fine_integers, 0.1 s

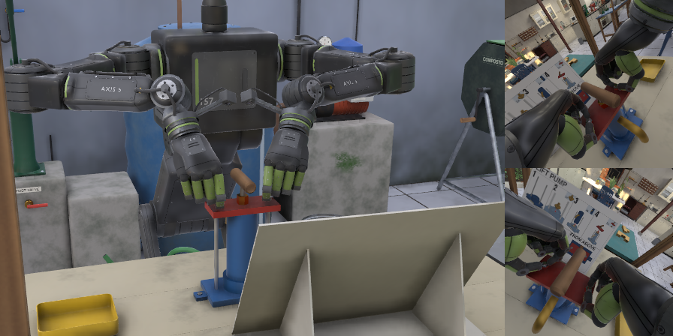R 529 -168 180, 1 19 -98, 100 -2 1, 2, tips 18 34 106, 18 58 109, 6 43 68, -10 40 61, -21 40 55. L 533 -67 182, -2 -20 -98, -86 49 -9, 1, tips 18 -35 105, 19 -59 108, 7 -43 68, -10 -40 61, -21 -40 55. Base. Camera 1591 -519 612, -89 35 -30, 36 93 1
52906,-16774,18004,-21452,-21059,-2184,156,1755,3406,10556,1821,5791,10868,608,4333,6815,-958,4020,6081,-2108,3998,5545,53344,-6695,18155,15035,-26151,2514,135,1774,-3471,10534,1860,-5867,10836,664,-4346,6840,-959,-4036,6063,-2089,-4002,5502,0,0,0

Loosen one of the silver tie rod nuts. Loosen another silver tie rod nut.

52855,-16639,17790,-17023,-25035,-2554,0,1805,3934,10372,2028,4883,10415,607,4334,6558,-961,4020,5959,-2065,4034,5382,53260,-6623,18033,19893,-22254,2098,0,1846,-4002,10327,2008,-4917,10383,664,-4346,6539,-962,-4033,5905,-2091,-4000,5303,5,3,2
